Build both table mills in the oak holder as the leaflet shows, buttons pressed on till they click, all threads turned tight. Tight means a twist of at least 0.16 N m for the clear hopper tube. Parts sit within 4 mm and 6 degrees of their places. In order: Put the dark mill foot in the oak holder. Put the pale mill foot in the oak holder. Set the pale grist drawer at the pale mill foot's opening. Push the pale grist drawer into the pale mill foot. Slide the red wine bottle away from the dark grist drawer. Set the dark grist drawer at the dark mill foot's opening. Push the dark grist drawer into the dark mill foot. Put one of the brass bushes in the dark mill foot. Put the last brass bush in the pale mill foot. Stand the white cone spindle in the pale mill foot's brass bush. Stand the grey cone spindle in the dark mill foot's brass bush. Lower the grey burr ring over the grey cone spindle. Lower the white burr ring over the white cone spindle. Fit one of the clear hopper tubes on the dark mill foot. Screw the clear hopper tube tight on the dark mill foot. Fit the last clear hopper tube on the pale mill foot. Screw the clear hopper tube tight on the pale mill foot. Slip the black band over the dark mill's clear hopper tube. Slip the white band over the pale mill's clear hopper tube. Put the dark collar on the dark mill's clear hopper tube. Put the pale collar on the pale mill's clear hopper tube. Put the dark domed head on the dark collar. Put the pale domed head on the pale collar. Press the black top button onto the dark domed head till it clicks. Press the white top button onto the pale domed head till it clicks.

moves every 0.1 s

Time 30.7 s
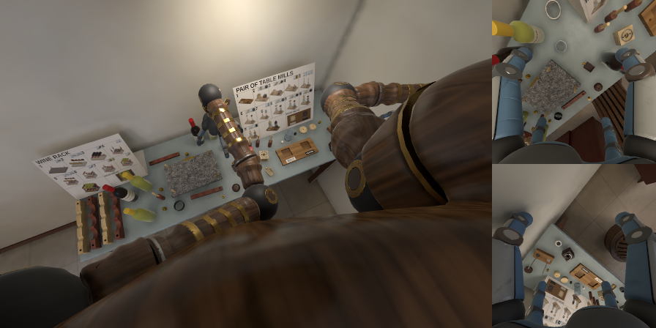C568 R680692365500600500406500466196t500391679i609500679m500609679r391500679e576620356 L467699368500600500594500534195t500610679i610500679m500390679r390500679e508633272

R499499498 L499499498i499500500m500501500r501500500
Rt500506500i494500500m500494500r506500500 L493501498t500494500i494500500m500506500r506500500
Rt500511500i489500500m500489500r511500500 L482504497t500488500i488500500m500512500r512500500
Rt500511500i489500500m500489500r511500500 L468508496500501500500t500489500i488500500m500512500r512500500
Rt500509500i489500500m500489500r511500500 L457511495t500491500i489500500m500511500r511500500
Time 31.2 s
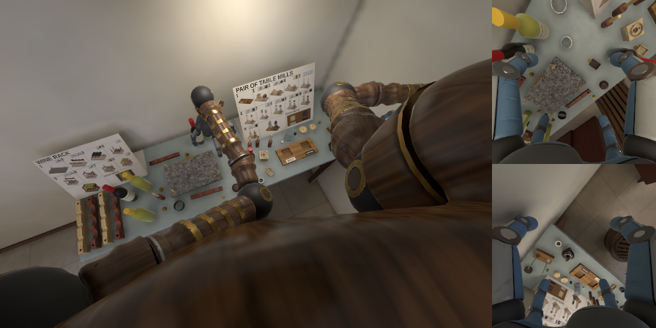C568 R680692365500600500406500466177t500402679i598500679m500598679r402500679e575620356 L457701367500600500595500533175t500598679i597500679m500403679r403500679e505636273

Rt500506500i489500500m500489500r511500500 L451513495501501500500t500494500i489500500m500511500r511500500
Rt500505500i489500500m500489500r511500500 L448513495501501500500t500495500i489500500m500511500r511500500
Rt500505500i489500500m500489500r511500500 L448513495501502500500t500494500i489500500m500511500r511500500
Rt500507500i489500500m500489500r511500500 L449514496501502500500t500493500i489500500m500511500r511500500
Rt500508500i489500500m500489500r511500500 L450516498500502500500t500492500i489500500m500511500r511500500e473505518
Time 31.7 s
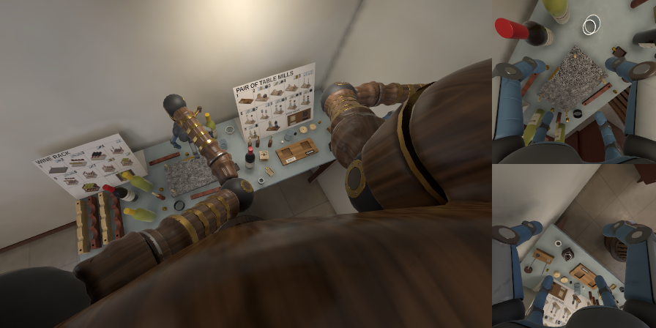C568 R680692365500600500406500466150t500412679i581500679m500581679r419500679e576620356 L430709366500600500596500530149t500588679i581500679m500419679r419500679e492642279

Rt500508500i489500500m500489500r511500500 L451519501500503500500t500492500i489500500m500511500r512500500e472503520
Rt500509500i489500500m500489500r511500500 L452521504501503500500t500491500i488500500m500512500r512500500
Rt500509500i489500500m500489500r511500500 L452522506501503501500t500491500i488500500m500512500r512500500
Rt500509500i488500500m500488500r512500500 L453523507501504501500t500491500i488500500m500512500r512500500
Rt500509500i488500500m500488500r512500500 L454524508501504500500t500491500i488500500m500512500r512500500
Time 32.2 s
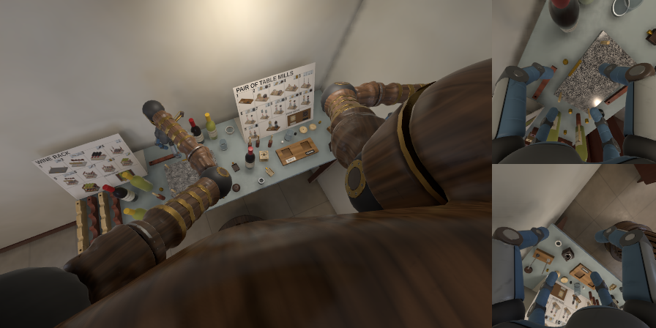C568 R680692365500600500406500466120t500426679i565500679m500565679r435500679e576620356 L404722369500600499597500523118t500574679i563500679m500437679r437500679e474644290

Rt500509500i488500500m500488500r512500500 L455525508501504500500t500490500i488500500m500512500r512500500
Rt500511500i487500500m500487500r513500500 L457525508501504501500t500488500i488500500m500512500r512500500
Rt500512500i487500500m500487500r513500500 L464521507501503501500t500488500i487500500m500513500r513500500
Rt500512500i493500500m500493500r507500500 L473515505502502500500t500488500i494500500m500506500r506500500
Rt500513500i494500500m500494500r506500500 L484508503502502500500t500487500i494500500m500506500r506500500
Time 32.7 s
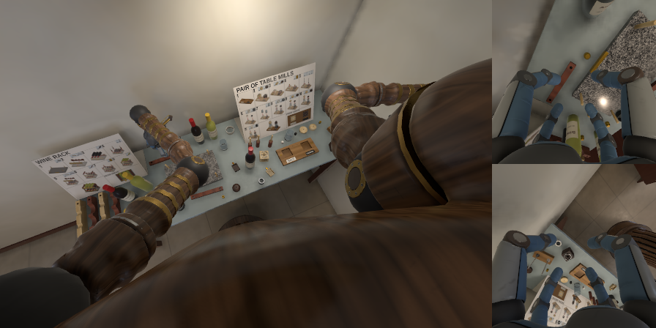C568 R681692365500600500406500466086t500443679i548500679m500548679r452500679e577620355 L385734373501600499598499518084t500556679i548500679m500452679r452500679e455643298

Rt500513500i496500500m500496500r504500500 Lt500487500
Rt500504499i493500498m500493498r507500498 L500499499501500501500t500497499i492500498m500508498r508500498
Rt500510496i482500494m500482494r518500494 Lt500490496i482500494m500518494r518500494
Rt500503499i498500499m500498499r502500499 Lt500497499i497500499m500503499r503500499
Rt500509498i493500498m500493498r507500498 Lt500498501i505500502m500495502r494500502
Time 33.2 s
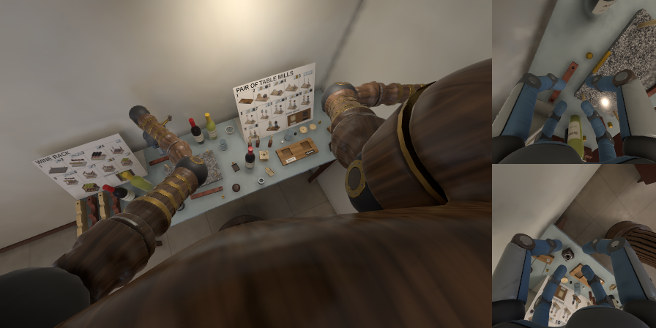C568 R680692365500600500406500466062t500456677i537500676m500537676r463500676e577620356 L384734374500600500599500517060t500543677i536500676m500464676r464500676e454643298

R498498499t500499502i509500503m500509503r491500503
R498497498 L499499498
R498497497 L499499497
Li501500500m500499500
hold
hold
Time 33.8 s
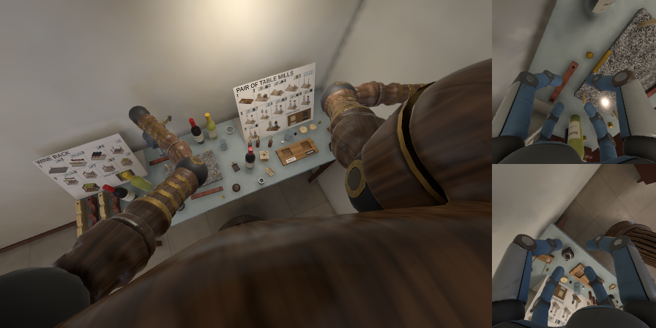C568 R680692365500600500406500466069t500455679i544500679m500544679r456500679e576620356 L384734373500600500599500517070t500545679i544500679m500456679r455500679e454643298

hold
L499499499e495501500
Le490507494
Le487511490
Le485511489
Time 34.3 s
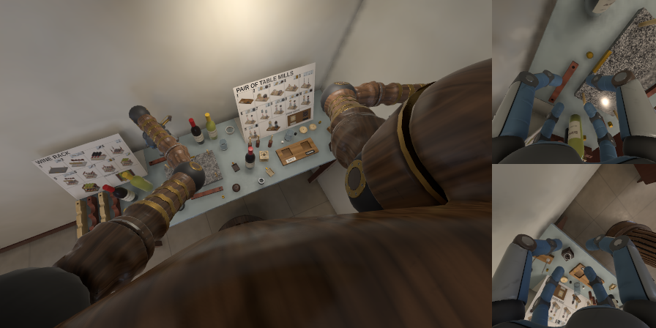C568 R680692365500600500406500466069t500455679i544500679m500544679r456500679e576620356 L384734373500600500599500517070t500545679i545500679m500455679r455500679e451646295

Le485511489
Le485510490
Le485508491
Le485507492
Le484506492
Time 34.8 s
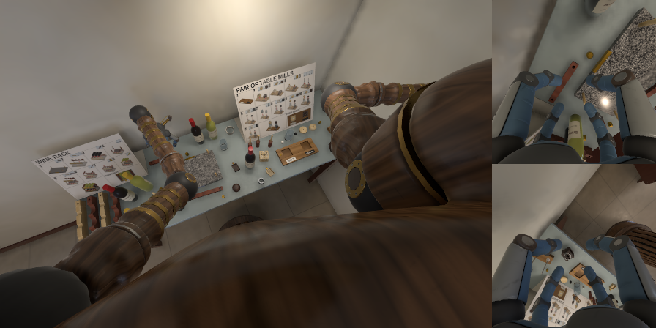C568 R680692365500600500406500466069t500455679i544500679m500544679r456500679e577620356 L384734373500600500599500517070t500545679i545500679m500455679r455500679e444652288

Le484506492
Le485505493
Le485504494
Le486503495
Le486503495
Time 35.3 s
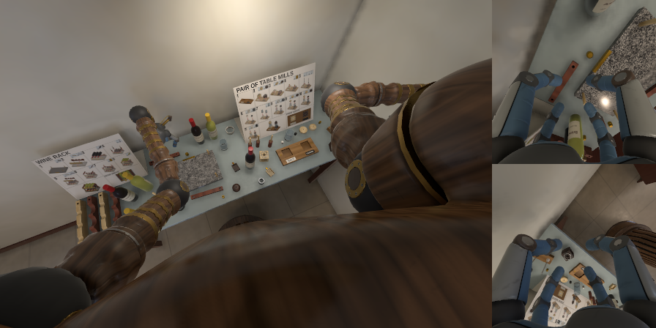C568 R680692365500600500406500466069t500455679i544500679m500544679r456500679e577620356 L384734373500600500599500517070t500545679i545500679m500455679r455500679e436656283

Le488502497
hold
hold
hold
hold
L499498500
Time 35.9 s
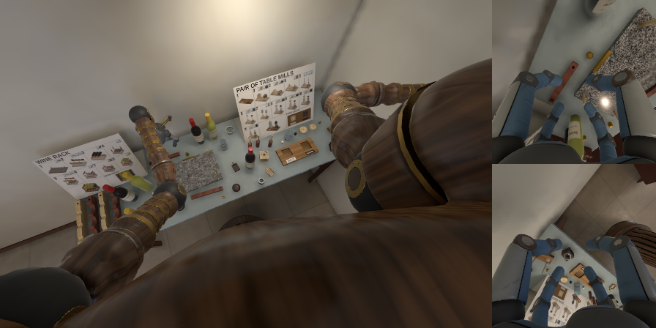C568 R680692365500600500406500466069t500455679i544500679m500544679r456500679e577620356 L384734373500600500599500517070t500545679i545500679m500455679r455500679e433657281

L498497501501500500500e495498503
L498496503e493498502
L497495504501500501500e493497503
L497493506502500501500e492497503
L496492506502500500500e490497503
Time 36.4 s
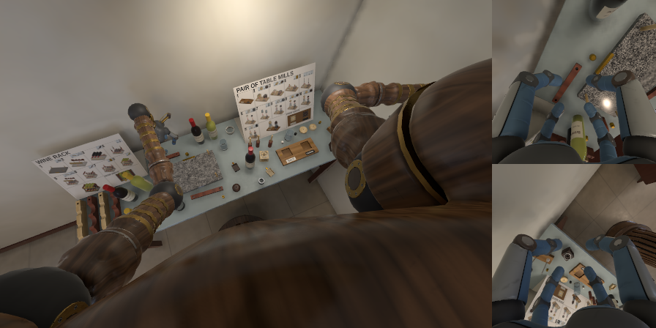C568 R680692365500600500406500466069t500455679i544500679m500544679r456500679e577620356 L383732376499600502599501517070t500545679i545500679m500455679r455500679e431657281

L496492506502500500500e488497503
L497492507502500500500e487497502
L496492506502500501500e487498501
L496493506502500500500e486498501
L498494504502500500500e485497500
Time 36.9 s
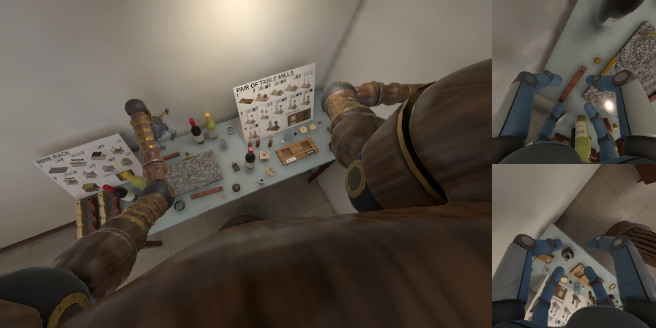C568 R680692365500600500406500466069t500455679i544500679m500544679r456500679e577620356 L381728381498600505599501517070t500545679i545500679m500455679r455500679e424656281

L498496502e485497499
L499497501e484498499
Le484498498
L500500497e484498497
L500503495e485498496
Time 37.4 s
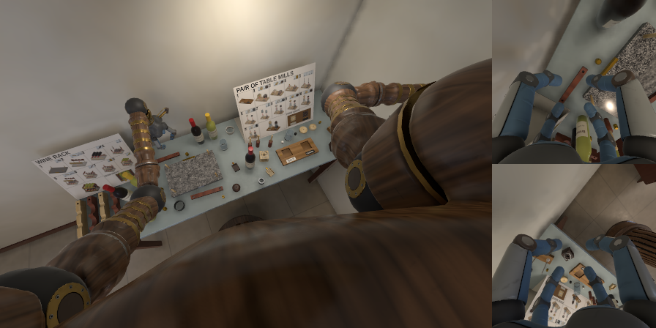C568 R680692365500600500406500466069t500455679i544500679m500544679r456500679e577620356 L381727382497600505598502517070t500545679i545500679m500455679r455500679e416656278

L501504494500500499500e486498497
L502505493499500499500e486498497
L502506491498500499500e487498497
L502506490e488498497
L502506490499500498500e489498497
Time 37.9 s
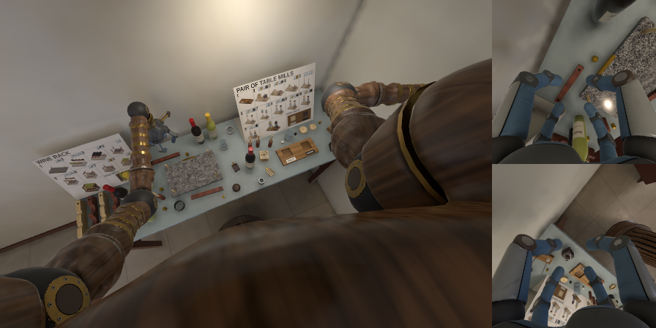C568 R680692365500600500406500466069t500455679i544500679m500544679r456500679e577620356 L383730378498600503598501517070t500545679i545500679m500455679r455500679e409657274

L502507490498500498500e490498498
L502506491e492498499
L502505492499500499500e493498500
L501504493e495498501
L500502495499500500500e496498502
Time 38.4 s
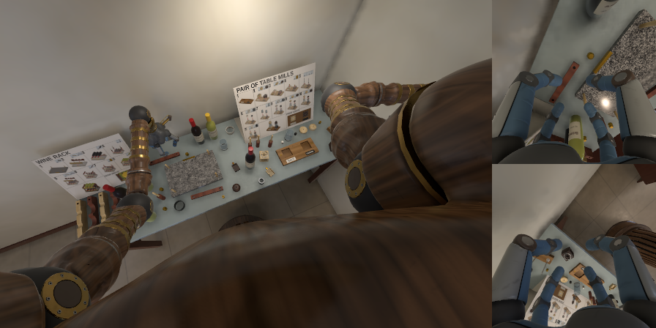C568 R680692365500600500406500466069t500455679i544500679m500544679r456500679e577620356 L384734374500600501598500517070t500545679i545500679m500455679r455500679e406657271

L500501497
L500500498
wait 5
L500499498
hold
hold
hold
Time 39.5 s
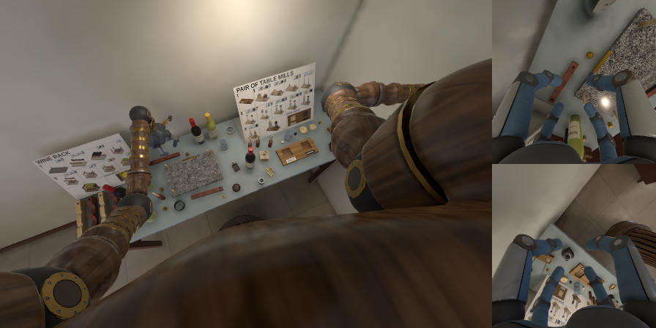C568 R680692365500600500406500466069t500455679i544500679m500544679r456500679e577620356 L384734373499600500598501517070t500545679i545500679m500455679r455500679e406657271

Le493496503
Le486494502
Le482493501
L499499498e481492501
Le481491502
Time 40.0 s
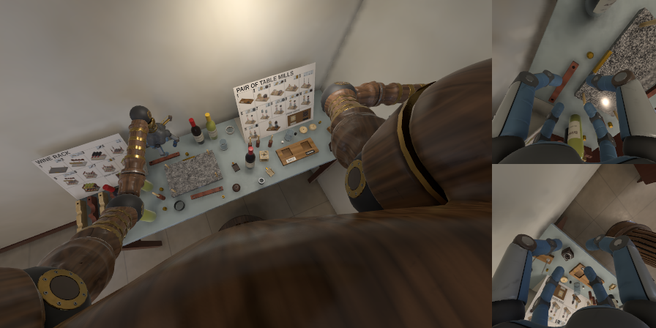C568 R680692365500600500406500466069t500455679i544500679m500544679r456500679e577620356 L384734374499600500598501517070t500545679i545500679m500455679r455500679e399655270

Le480490503
Le479489503
Le479487504
Le479486504
Le479485505
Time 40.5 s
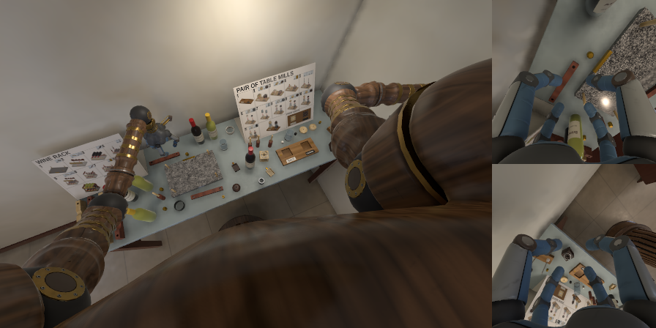C568 R680692365500600500406500466069t500455679i544500679m500544679r456500679e577620356 L384734374499600500598501517070t500545679i545500679m500455679r455500679e388650269

Le479484506
Le479483507
Le479482508
Le480481509
Le481479510
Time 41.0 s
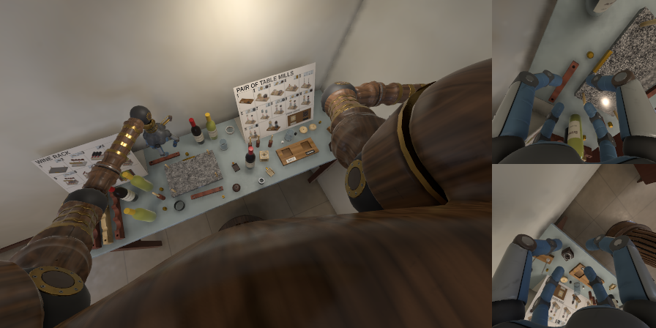C568 R681692365500600500406500466069t500455679i544500679m500544679r456500679e577620356 L384734373499600500598501517070t500545679i545500679m500455679r455500679e377642271

Le482478511
Le484478512
Le485477513
Le486476514
Le487476515
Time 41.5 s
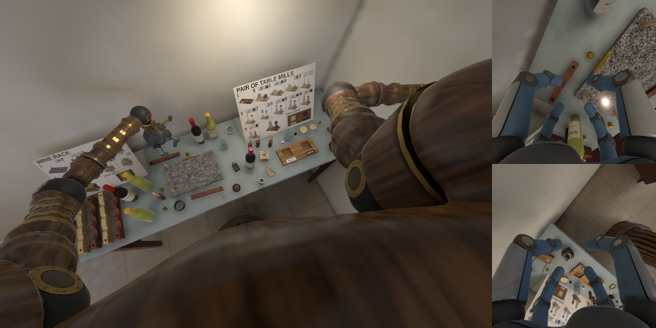C568 R681692365500600500406500466069t500455679i544500679m500544679r456500679e577620356 L385734373499600500598501517070t500545679i545500679m500455679r455500679e367630275

Le489475516
L500499499e491475516
Le494475518
Le495475518
Le496474518
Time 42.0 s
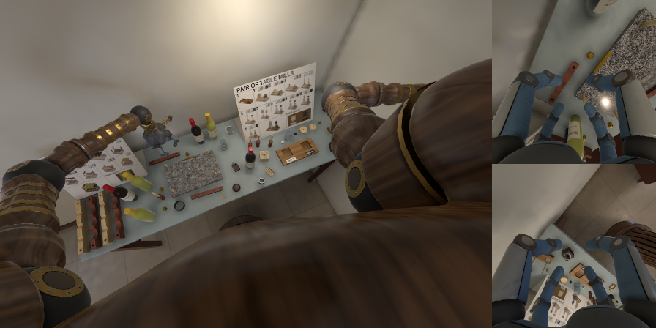C568 R681692365500600500406500466069t500455679i544500679m500544679r456500679e577620356 L385734373499600500598501517070t500545679i545500679m500455679r455500679e361616283

Le499475519
L500498498500501499500e501476519
L499499498e502476519
L499499498500500499500e504479519
Le504488512
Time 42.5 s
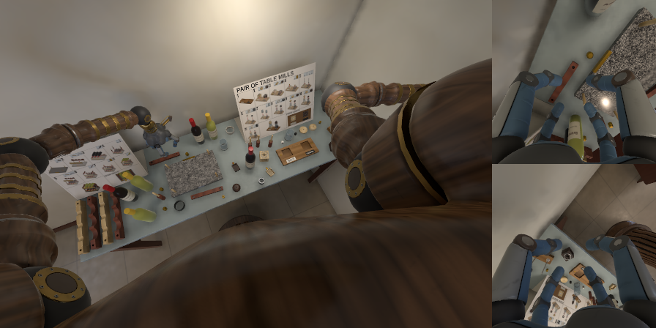C568 R681692365500600500406500466069t500455679i544500679m500544679r456500679e577620356 L384734373500600500599500517070t500545679i545500679m500455679r455500679e360602292

hold
hold
hold
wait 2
R499499498499500499500
R497500497497499498500e493500502
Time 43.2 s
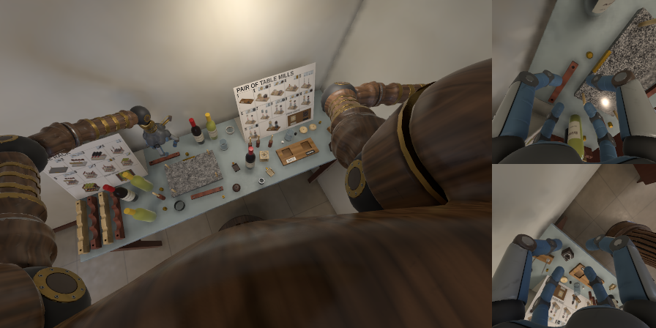C568 R681692365500600499406500466069t500455679i544500679m500544679r456500679e577621356 L385734373500600500599500517070t500545679i545500679m500455679r455500679e360601292

R496500496496499497500
R496499495495499496500e488498504
R495499494493498496500e486497505
R494499494491497495500e483497505
R493498493489497493500e479499505
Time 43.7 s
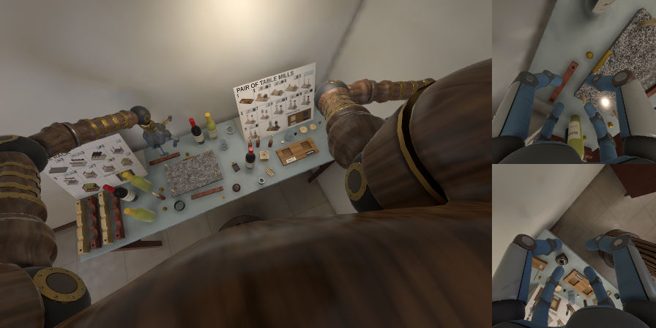C568 R679692362508599488407503463069t500455679i544500679m500544679r456500679e570620358 L385734373500600500599500517070t500545679i545500679m500455679r455500679e360601292

R492496493488496492500e476498505
R492495493488495492500e474498504
R492492492487493491500e472498504
R491490492485492490500e469499503
R491486495484491489500e467499502
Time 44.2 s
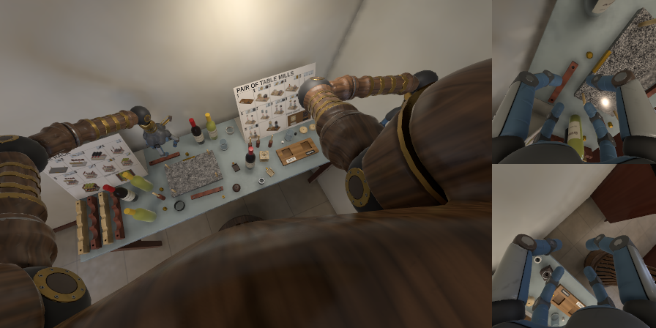C568 R676689358526591467413507452069t500455679i544500679m500544679r456500679e556619360 L385734373500600500599500517070t500545679i545500679m500455679r455500679e360601292

R491483496484490488500e465498501
R491480498484489488500e464498500
R490478501483487488500e463498498
R490475505482485488500e462499496
R489473510483484487500e461499494
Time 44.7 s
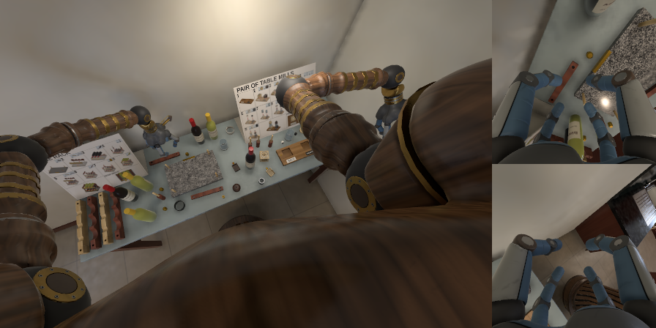C568 R673679357550572452426508433069t500455679i544500679m500544679r456500679e536617359 L385734373500600500599500517070t500545679i545500679m500455679r455500679e360600292

R488473514483483487500e461499492
R486472518483482488500e462499490
R484472522483481489500e463500488
R482473526484480489500e463501486
R480475530484479490500e464501484
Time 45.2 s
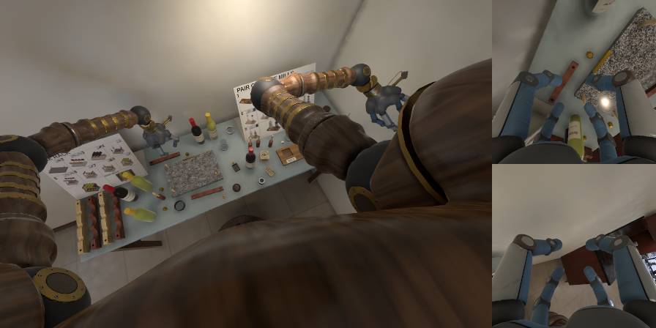C568 R666662369582540459457495410069t500455679i544500679m500544679r456500679e515615354 L385734373500600500599500517070t500545679i545500679m500455679r455500679e360600292

R477479532484479491500e466501483
R474482534485480491500e468501483
R473484535486480492500e470502482
R471488534487480494500e472502481
R470491532487481494500e475501482
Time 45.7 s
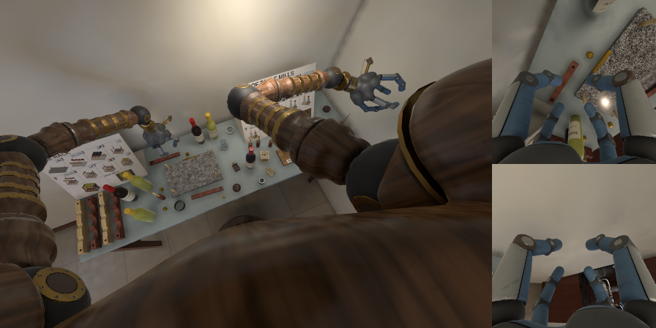C568 R652652390597520486492472404069t500455679i544500679m500544679r456500679e498614346 L385734373500600500599500517070t500545679i545500679m500455679r455500679e361600292

R470495530488483495500e477501482
R470497528489484496500e480502483 L501499499
R472499525490485497500e482501484
R474501521491486497500e484501486
R476502518492488498500e487501488
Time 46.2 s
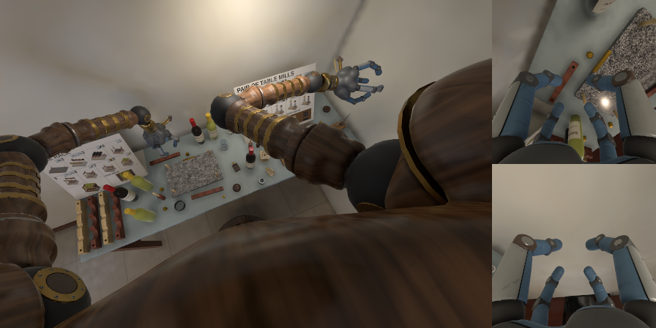C568 R637650405599513510515454412069t500455679i544500679m500544679r456500679e486614337 L385734373500600500599500517070t500545679i545500679m500455679r455500679e361601292

R479503514493490498500e490501490
R483502511494492499500e493500492
R488502508496494499500e495501494
R493502505498496499500e498501497
R497501502499498500500e500501499
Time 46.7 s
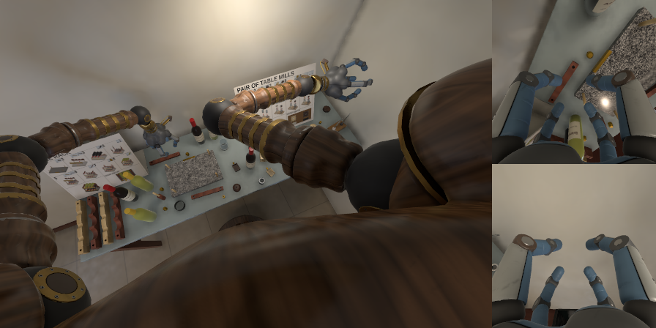C568 R627652413596511525527444422069t500455679i544500679m500544679r456500679e482614332 L385734373500600500599500517070t500545679i545500679m500455679r455500679e361601292

hold
hold
hold
R501500499
R502500499
R503501499
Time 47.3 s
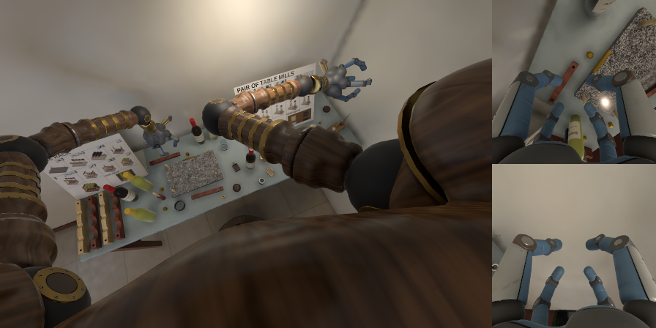C568 R626652413596512525527444422069t500455679i544500679m500544679r456500679e481614332 L385734373500600500599500517070t500545679i545500679m500455679r455500679e361601292

R503501499
hold
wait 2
R502500499
R502502502499499500500
R503504506497498501500
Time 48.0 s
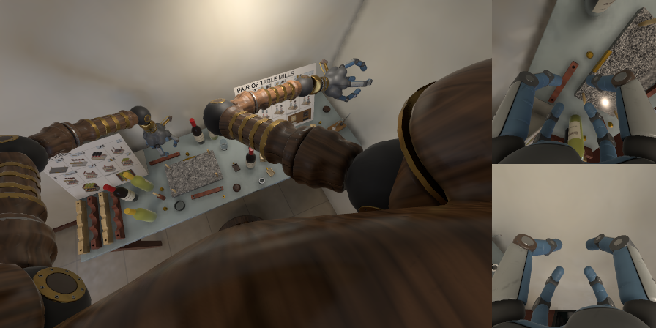C568 R627653414596512525527443422069t500455679i544500679m500544679r456500679e482614332 L385734373500600500599500517070t500545679i545500679m500455679r455500679e361601292

R505507510495496501500
R506510514494494501500
R507514517492493502500e511495515
R507517521491491503500e513491519
R507520524489490504500
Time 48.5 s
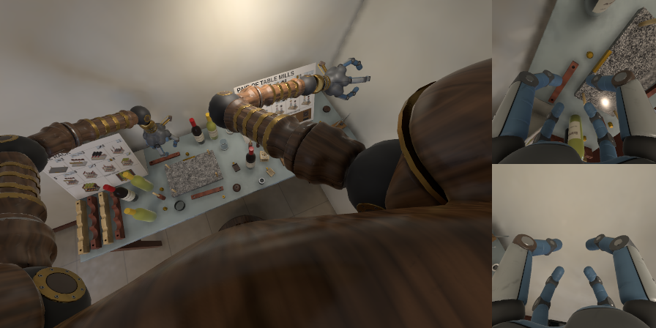C568 R630659423592518534537434434069t500455679i544500679m500544679r456500679e487612339 L385734373500600500599500517070t500545679i545500679m500455679r455500679e361600292

R507525525488489504500
R507528526487487505500
R506531527486486507500
R504534527485485508500
R502537525484484509500e528490523
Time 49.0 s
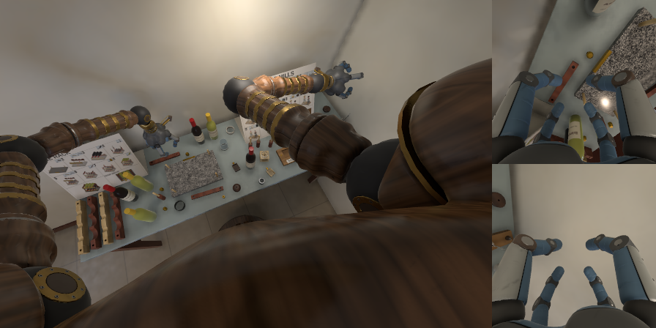C568 R632674437582535546554426460069t500455679i544500679m500544679r456500679e498608349 L385734373500600500599500517070t500545679i545500679m500455679r455500679e361600292

R501538522484483510500e531490523
R499540519482482511500e535488525
R498538515483482512500e537487524
R497536510484483513500e538487522
R497532506484483513500e541486521
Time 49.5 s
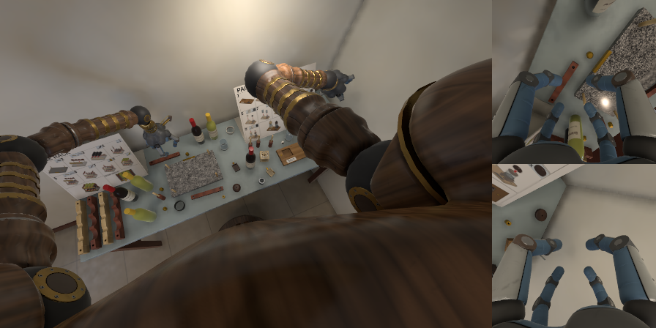C568 R630698449554566552574433507070t500455679i544500679m500544679r456500679e515603360 L385734373500600500599500517070t500545679i545500679m500455679r455500679e360600292

R497528501484483513500e542486519
R499523496484484512500
R502517492485485512500
R505512488485486511500
R508509484485488510500e543491510
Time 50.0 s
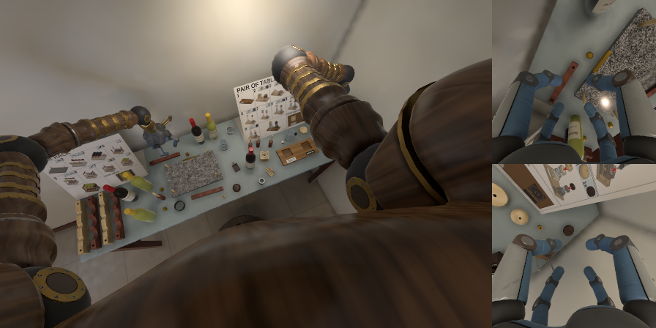C568 R629712446525588540578457546070t500455679i544500679m500544679r456500679e535598368 L385734373500600500599500517070t500545679i545500679m500455679r455500679e360600292

R511505481486489509500e542491508
R514500479486490508500e539494505
R515499477486492507500e536496502
R516497476488493506500e534498501
R516495476489494504500e531499501
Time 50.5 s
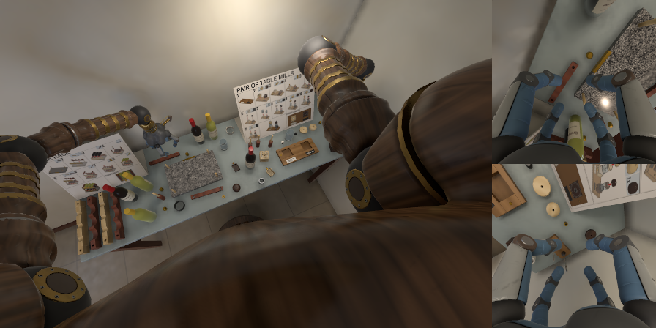C568 R635714435507598519572482567070t500455679i544500679m500544679r456500679e554594371 L385734373500600500599500517070t500545679i545500679m500455679r455500679e360600292

R515494477489495504500e528500499
R513494480490496503500e524501498
R512495481492497502500e520501498
R509495484494498502500e516501498
R507495488495498501500e513502498
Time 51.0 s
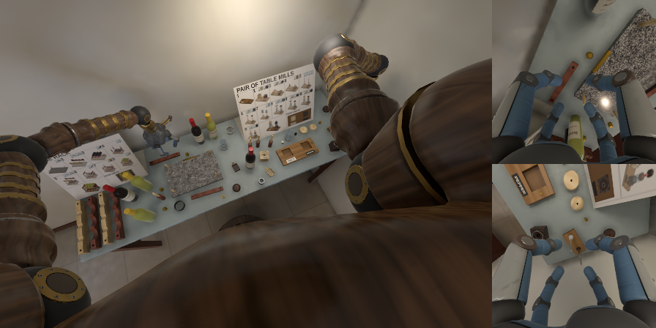C568 R642712424501600503567497574070t500455679i544500679m500544679r456500679e564593370 L385734373500600500599500517070t500545679i545500679m500455679r455500679e360600292

R505496492497499501500
R501497495
hold
hold
hold
hold
